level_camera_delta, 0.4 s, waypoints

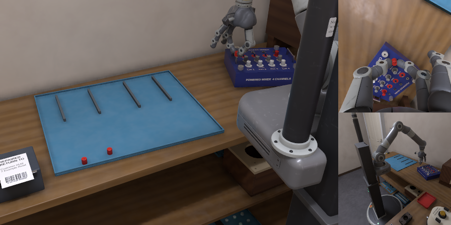R 260 610 1374, -3 100 3, -65 -4 76, 10, tips 0 -18 175, 30 94 177, 0 15 177, -30 95 176. Base. Camera 1549, 0 55 84, 100 0 0

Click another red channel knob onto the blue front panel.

R598501570501502500490t500510496i500500500m500484493r500500500 B500500500
